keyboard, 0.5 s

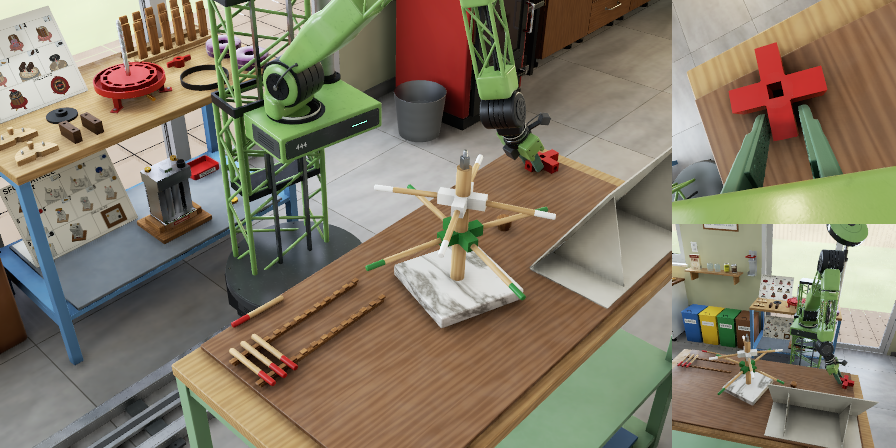R 478 1131 1826, 46 84 30, 55 0 -84, 34. Base. Camera 1972, -2 58 81, 100 4 0

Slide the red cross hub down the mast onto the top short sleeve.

> r8 x34
